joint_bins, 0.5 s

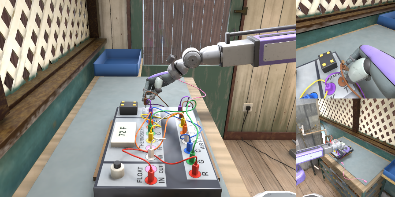R joints 5 82 89 1 -35 57, 778 -27 90, 41 48 -78, 67 -73 -10, 0, tips 14 40 122, 15 64 122, 7 34 75, -8 30 69, -17 30 61. Torso joints 686. Base. Camera 790 829 467, -2 -92 -40, -100 2 0

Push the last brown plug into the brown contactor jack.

124 127 117 123 129 135 0 128 128 128 128 128 128 128 128 128 128 128 128 128 128 128 128 128 128 128
